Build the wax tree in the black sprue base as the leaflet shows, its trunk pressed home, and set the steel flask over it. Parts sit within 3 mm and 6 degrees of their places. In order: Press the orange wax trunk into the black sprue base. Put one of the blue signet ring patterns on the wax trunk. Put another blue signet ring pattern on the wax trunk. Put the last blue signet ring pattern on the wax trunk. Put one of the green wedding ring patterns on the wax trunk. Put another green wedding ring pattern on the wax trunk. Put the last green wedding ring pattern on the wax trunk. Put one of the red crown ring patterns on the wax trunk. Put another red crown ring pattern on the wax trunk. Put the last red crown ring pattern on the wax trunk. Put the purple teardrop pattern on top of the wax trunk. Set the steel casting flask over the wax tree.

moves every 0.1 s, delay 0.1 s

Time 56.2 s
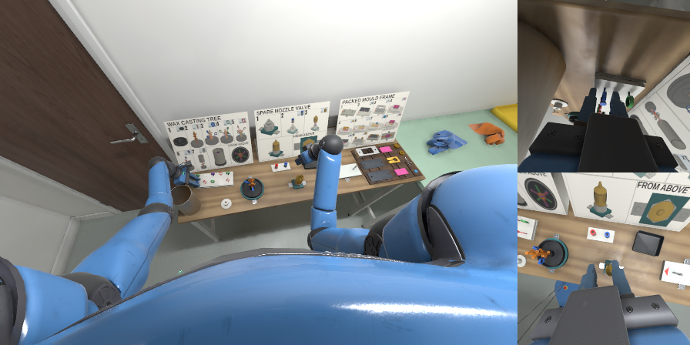C560 R553669365479591536586500550029e558653274 L422714359550587506489500599027e426635287

hold
hold
hold
hold
hold
L500489500
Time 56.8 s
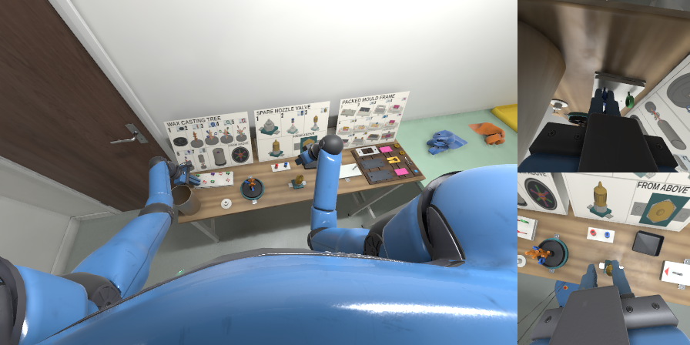C560 R553669365479591536586500550029e558653274 L422714358549587506489500599008e426635287

L503478501
L515472505500498502500
L530471509499496504500
L543479514498493508500
L552487518498491511500
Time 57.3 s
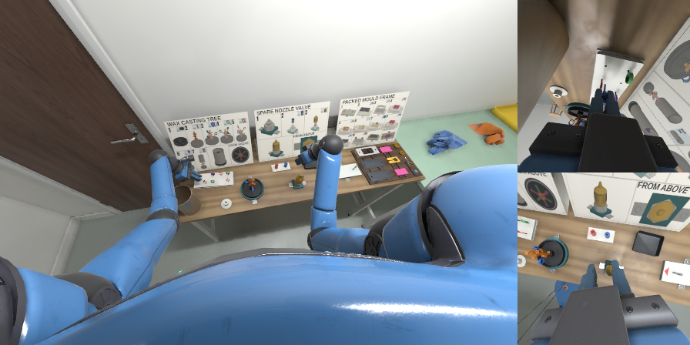C560 R553669365479591536586500550029e558653274 L429703361546589507486500599008e432640283

L556492518497489513500
L556493516496487515500
L555494511495486516500
L556495506494485516500
L556497500493485515500
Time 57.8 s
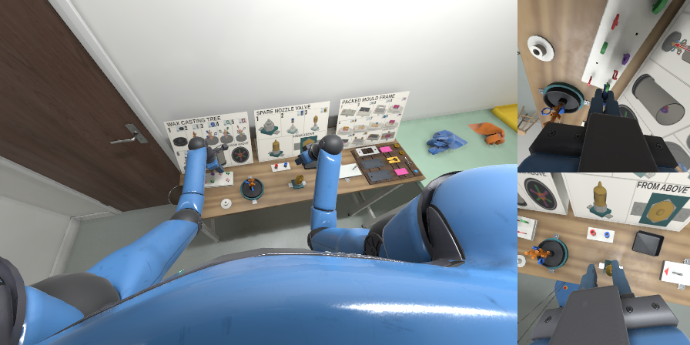C560 R553669365479591536586500550029e558653273 L458698369519598507464500593008e449641285

L557499494492486515500
L557501489492487514500
L556502486492488512500
L554503484493490510500
L549504484494492507500
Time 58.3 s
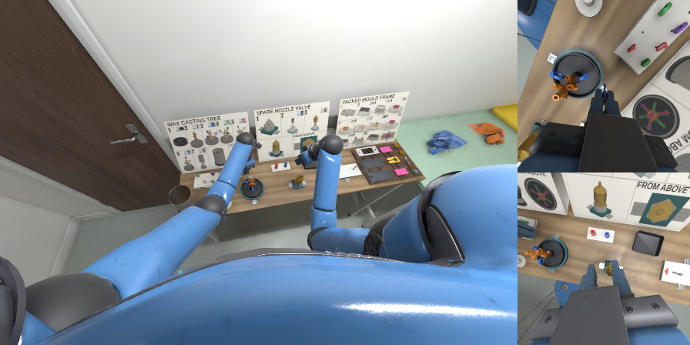C560 R553669365479591536586500550029e558653274 L490698366491599494441500581008e469631294

L529509486497494504500
L509513488499497501500
L500510492
hold
hold
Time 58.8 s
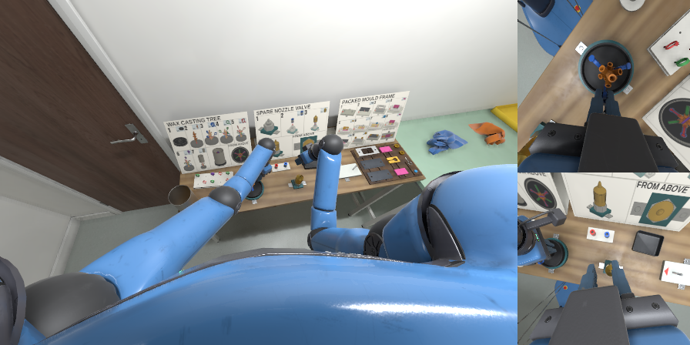C560 R553669365479591536586500550029e558653274 L504703359484598487434499575008e479625297

hold
hold
hold
L498502498
L496505496499500501500
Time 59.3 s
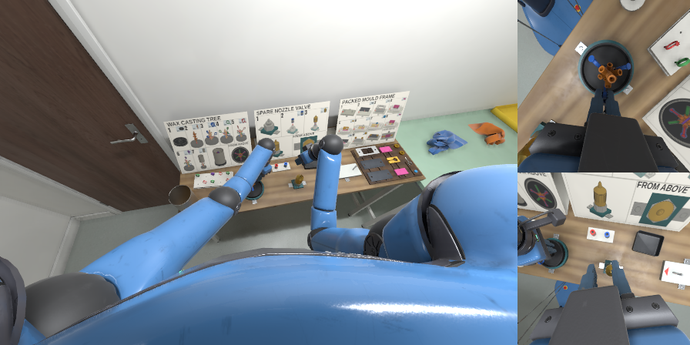C560 R553669365479591536586500550029e558653274 L504703359484598487434500575008e479625297

L495506496
L496505497
L496505496
L497505496
L498504497
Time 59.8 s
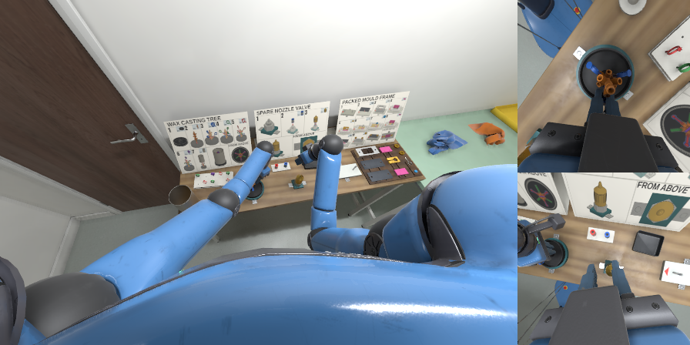C560 R553669365479591536586500550029e558653274 L502706357484598486434500575008e478627295

hold
hold
L499500499500500500518
hold
hold
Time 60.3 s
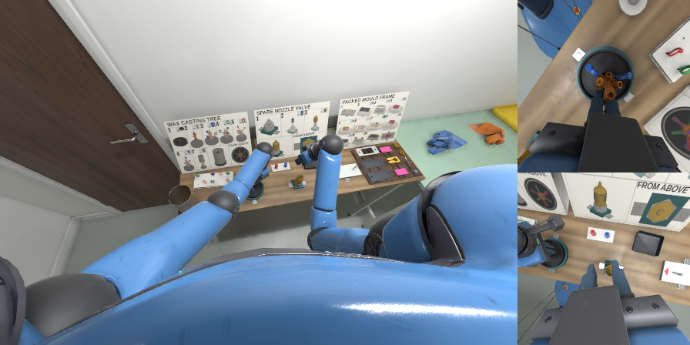C560 R553669365479591536586500550029e558653274 L501707356484598486434500575008e477628295

hold
hold
hold
L503494503
L507483507
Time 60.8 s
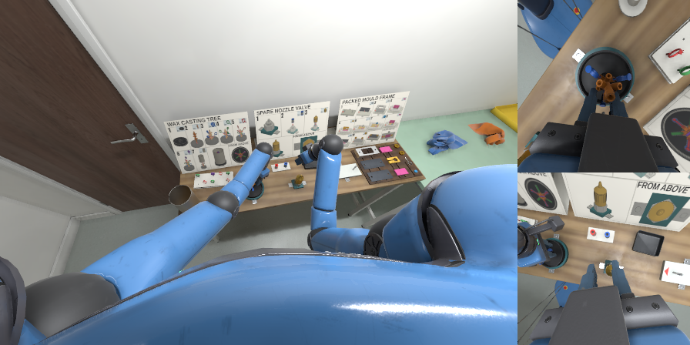C560 R553669365479591536586500550029e558653274 L501707356484598486434500575026e478628295

L503477515503505495500
L492477523509513488500
L475485524512518482500
L459496521512520479500
L450505516511521477500
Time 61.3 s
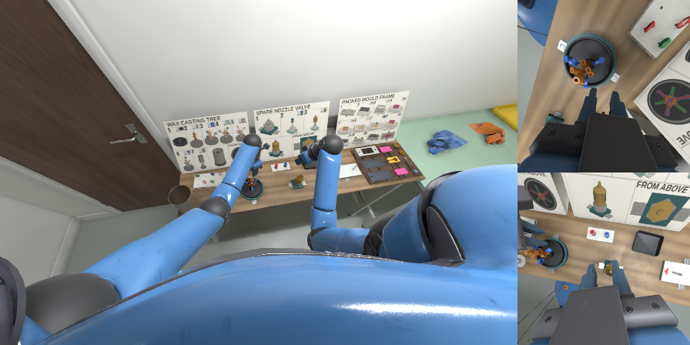C560 R553669365479591536586500550029e557653274 L495697367503600501451500587026e470633291

L448508513509520477500
L449508511507519478500
L451508510505518479500
L461510508504514484500
L475514504502507491500
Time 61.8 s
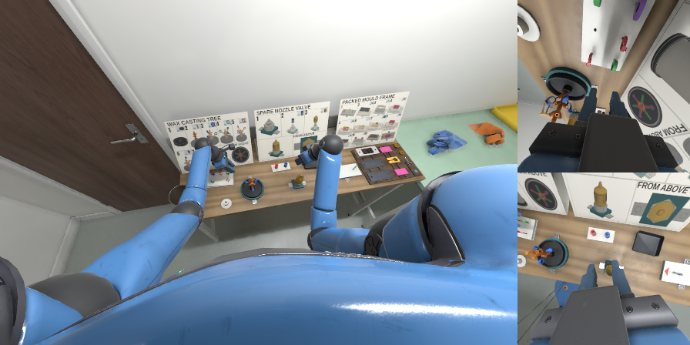C560 R553669365479591536586500550029e558653274 L468701373545589506486501599026e448638290

L488512501500503497500
L496505500
hold
hold
hold
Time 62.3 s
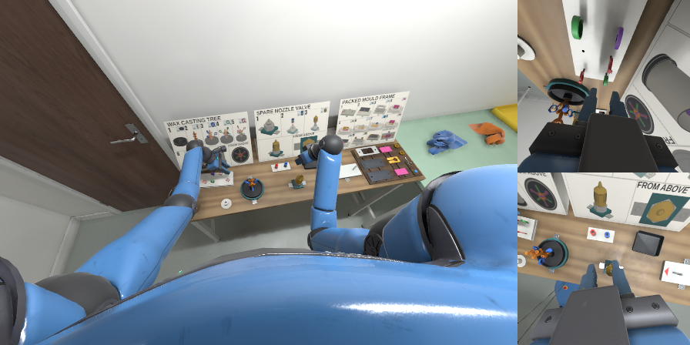C560 R553669365479591536586500550029e558653274 L463705374550587505490500600026e443633295

L500509500
L500518500
L500520500500501500500
L500517501501501500500
L500510500
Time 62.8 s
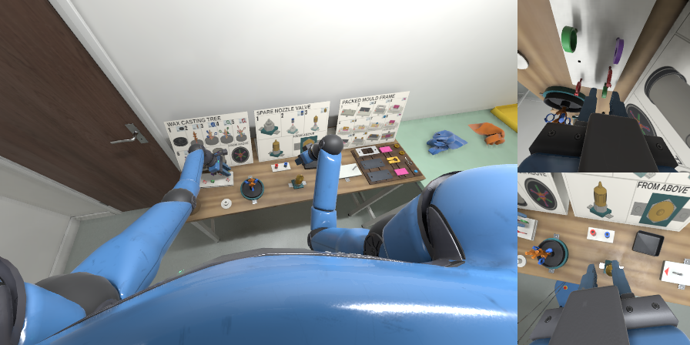C560 R553669365479591536586500550029e558653274 L463712374550587504491500600026e443631298

hold
hold
L499499499500500500474
hold
L500500500
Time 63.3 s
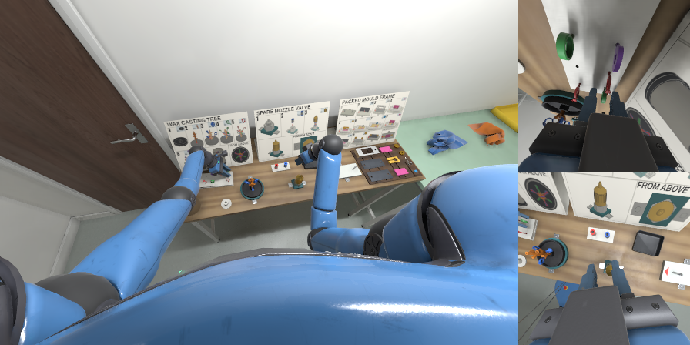C560 R553669365479591536586500550029e558653274 L463714374550587505491500600026e442629299

hold
hold
hold
hold
hold
hold
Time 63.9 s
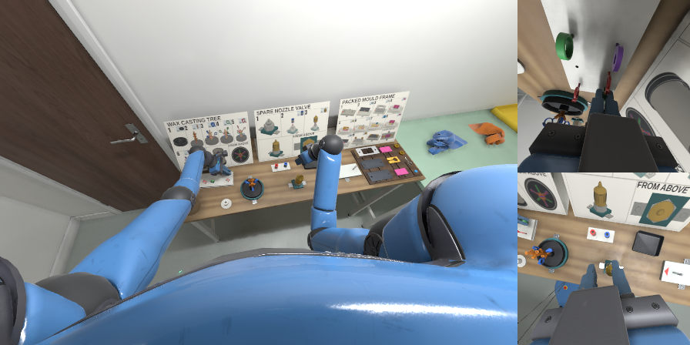C560 R553669365479591536586500550029e558653274 L463714374550587505491500600006e442629299

hold
L500489500
L503478500
L514471496500502503500
L528468492499504507500
L541473490499507513500
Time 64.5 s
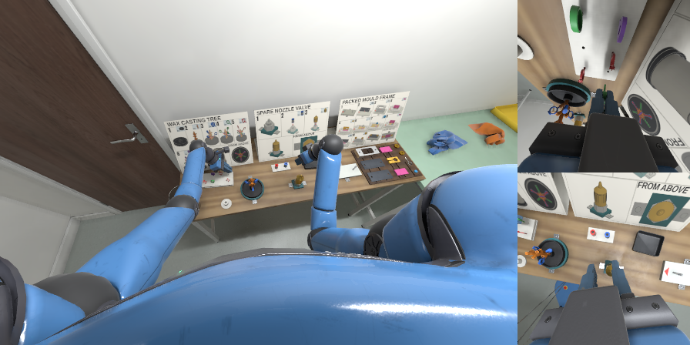C560 R553669365479591536586500550029e558653274 L467704373547588504493499600006e445634294

L550480488499510517500
L553484486500512519500
L552486485501512520500
L549487480503513522500
L545489474504514524500
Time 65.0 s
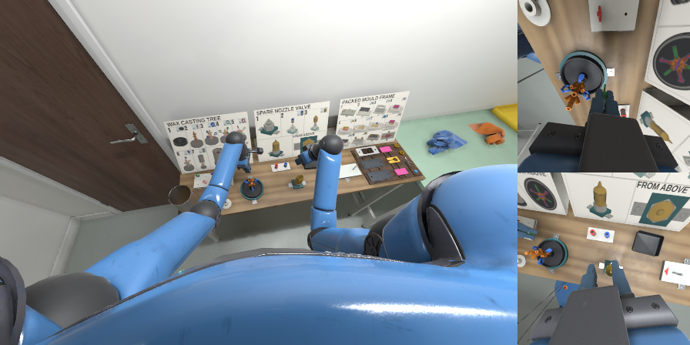C560 R553669365479591536586500550029e558653273 L494694365514599498513500599006e462636290

L535495464505513523500
L522502460505511519500
L506511471503507512500
L495515486501503505500
L493510496
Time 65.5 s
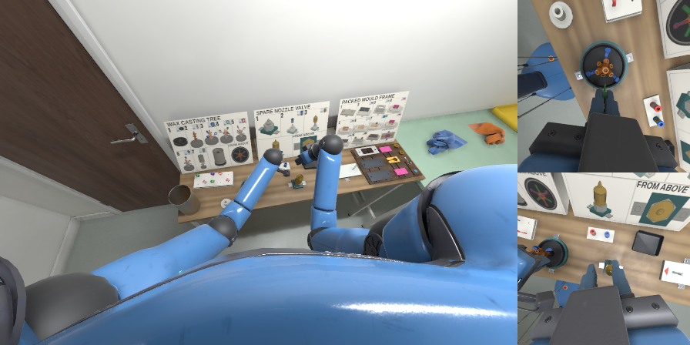C560 R553669365479591536586500550029e557653274 L507695350480598507532500595006e475640279

hold
L500501501
hold
L500500499
L498502500
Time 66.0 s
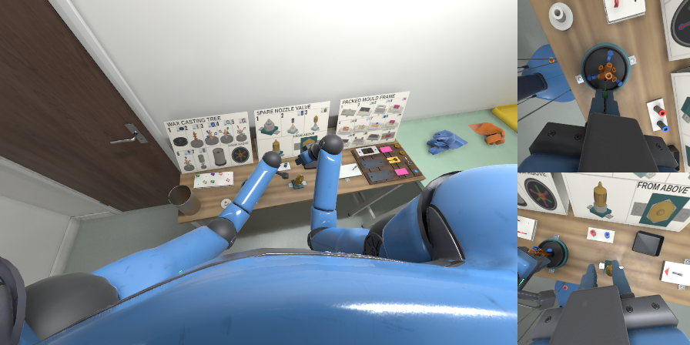C560 R553669365479591536586500550029e558653273 L506697349480598507533500595006e475641277

L495505501
L494506502
L495505502
L495505501
L495507501
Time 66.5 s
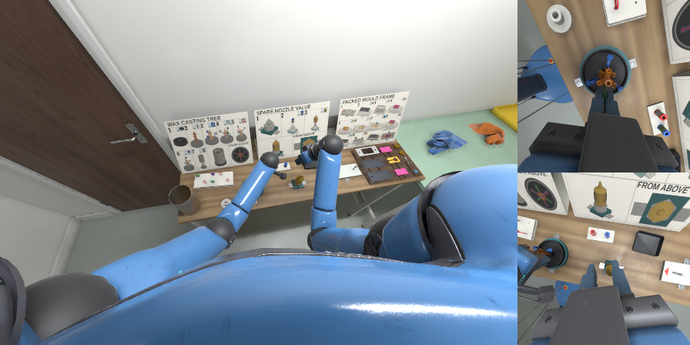C560 R553669365479591536586500550029e558653274 L504699349480598507533500595006e474642277

L497505501
hold
hold
L499501500500500500520
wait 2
L500501500
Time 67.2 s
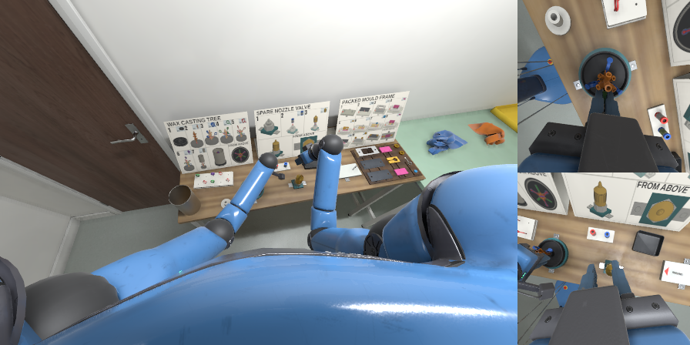C560 R553669365479591536586500550029e558653274 L502700350480598507533500595010e473642277

hold
hold
L502493499
L505483497
L498473500500507498500
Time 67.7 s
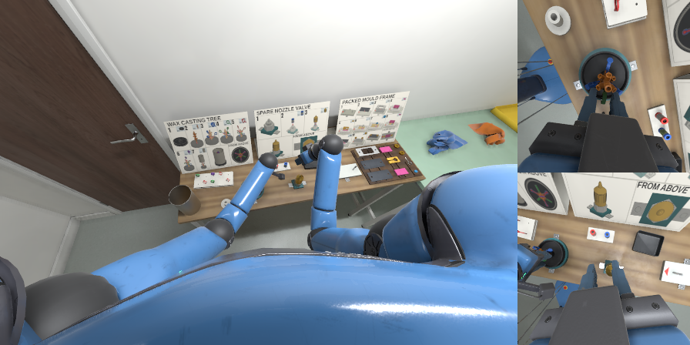C560 R553669365479591536586500550029e558653274 L503700350480598507533500595026e474642277

L481467505498520495500
L468470508496530493500
L464478509496537492500
L464487509495540492500
L464494509495540494500
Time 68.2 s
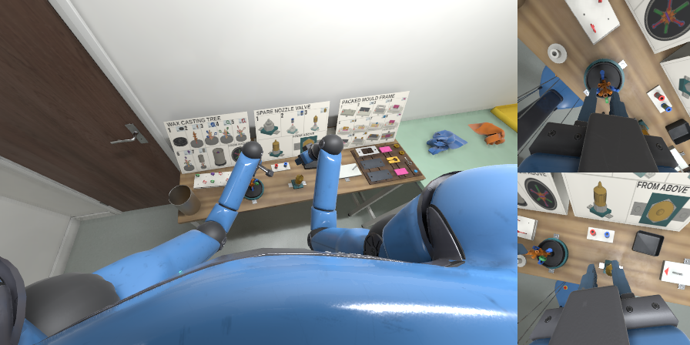C560 R553669365479591536586500550029e558653274 L492685352494599509569498573026e466645275

L463500509494541497500
L461504508493541500500
L459508508492540502500
L458511508491540504500
L457513508490541505500
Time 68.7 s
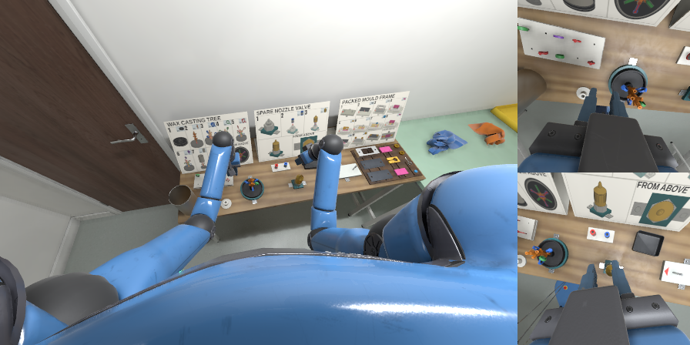C560 R553669365479591536586500550029e558653274 L470685357501600496600499504026e457642282

L458512507489541507500
L458512507488540509500
L457512508487540510500
L455512510489540510500
L452513513491541511500
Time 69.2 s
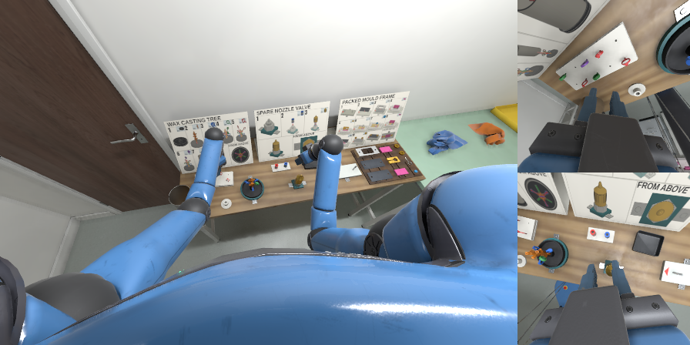C560 R553669365479591536586500550029e558653274 L447693361479596480574502433026e454635293

L449515514493539511500
L448516515496535510500
L458517512498527508500
L476518507499515505500
L490514503501506502500
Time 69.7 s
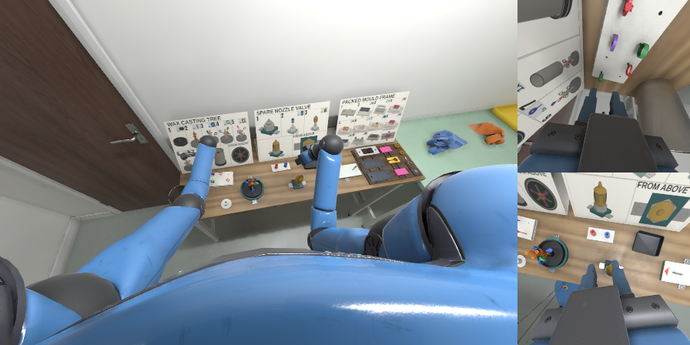C560 R553669365479591536586500550029e558653274 L420701368452588492516499401026e449634295

R501500500 L498506502
hold
hold
hold
L500509500
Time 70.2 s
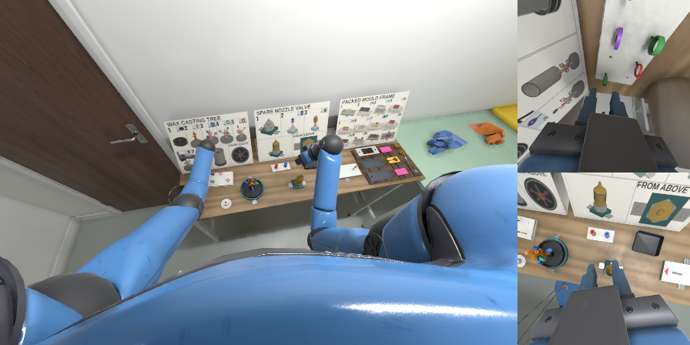C560 R553669365479591536586500550029e558653274 L417705369450587495511500401026e448634295

L500517501500501500500
L500519501
L500517501
L500511501
hold
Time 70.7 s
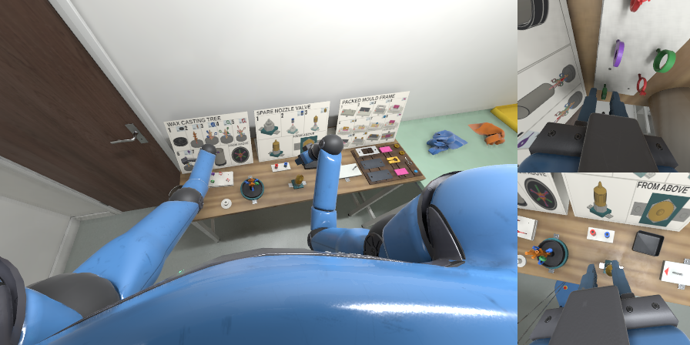C560 R553669365479591536586500550029e558653274 L417713369450587495510500400026e448630299

hold
L500499499500501500473
hold
hold
hold
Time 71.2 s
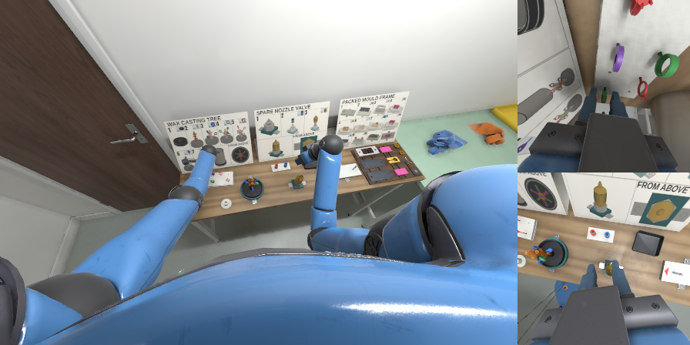C560 R553669365479591536586500550029e558653274 L417714370450587496509500400025e448629300

hold
hold
hold
hold
L500490500
L503479500
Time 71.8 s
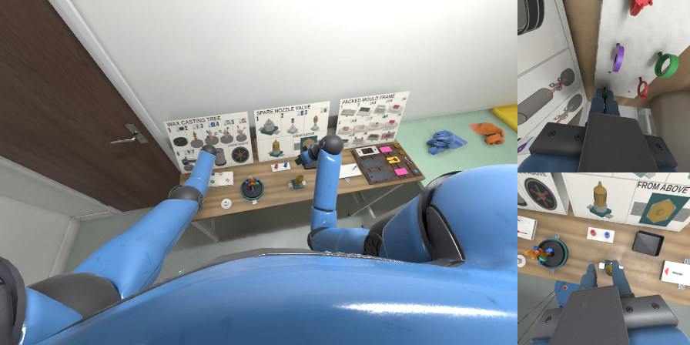C560 R553669365479591536586500550029e558653274 L417714370450587496509500400006e448629300

L516472500500505497500
L532471499500513494500
L548479499499523489500
L560488500497531485500
L563492500494536483500
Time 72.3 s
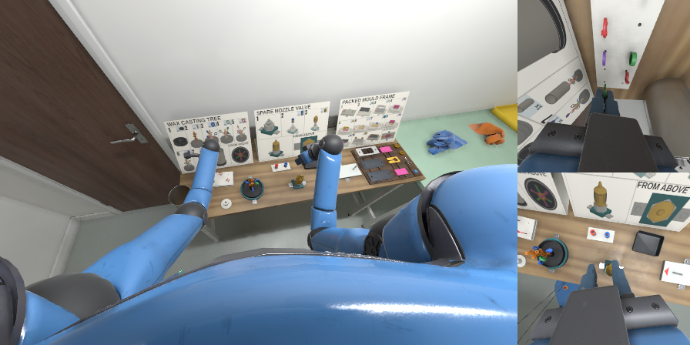C560 R553669365479591536586500550029e558653274 L431701370459591505489500401006e452639288

L562493499492538482500
L560493498490539482500
L559493496487539484500
L560492495485539487500
L561491494484538489500
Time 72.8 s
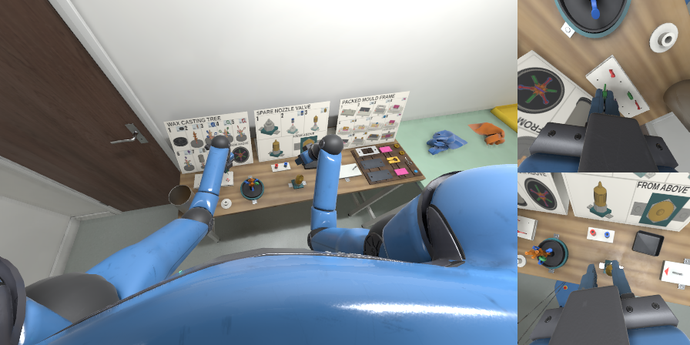C560 R553669365479591536586500550029e558653274 L464697369494600505426499432006e457639287

L558491493485532492500
L552494491487525494500
L535502489492515497500
L517508488497506499500
L506507491
